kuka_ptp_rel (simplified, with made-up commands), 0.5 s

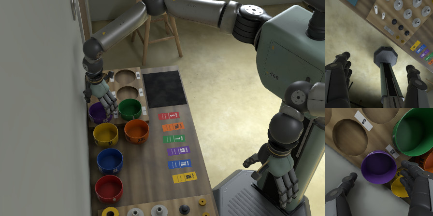R joints 99 64 -122 69 -69 12 -11, 520 -578 903, 1 1 -100, -29 96 1, 104, tips 0 -62 145, 23 60 147, 0 60 146, -23 59 147. L joints 144 36 -122 118 -72 38 -104, 448 185 1183, 0 0 -100, 0 -100 0, 126, tips 0 76 145, 23 -74 147, 0 -74 147, -23 -74 147. Torso joints 779. Base. Camera 1073 473 2172, -43 -51 -74, -76 65 0

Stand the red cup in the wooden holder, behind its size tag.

R: PTP_REL {A1 -0.07, A2 -7.07, A3 4.37, A4 2.44, A5 -3.30, A6 -1.10, A7 8.46}
L: PTP_REL {A1 -0.04, A2 -0.04, A3 -0.02, A4 -0.07, A5 0.01, A6 0.00, A7 -0.04}
